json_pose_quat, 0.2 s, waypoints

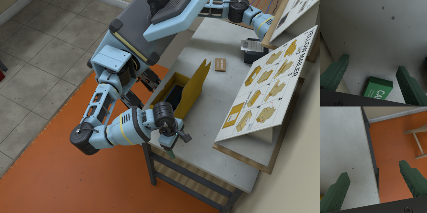R 455 -408 956, 26 0 -96, 2 -100 0, 80. L 703 275 851, 11 26 -96, -94 33 -2, 77. Base. Camera 652 -809 1951, -30 45 -84, 87 49 -4
{"right": {"position": [0.455, -0.408, 0.956], "rotation": [0.001, -0.991, -0.011, -0.133], "gripper": 0.080}, "left": {"position": [0.703, 0.275, 0.851], "rotation": [0.120, -0.575, 0.806, 0.075], "gripper": 0.077}, "base": [0.000, 0.000, 0.000]}

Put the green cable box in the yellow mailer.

{"left": {"position": [0.704, 0.329, 0.856], "rotation": [0.142, -0.549, 0.819, 0.092]}}
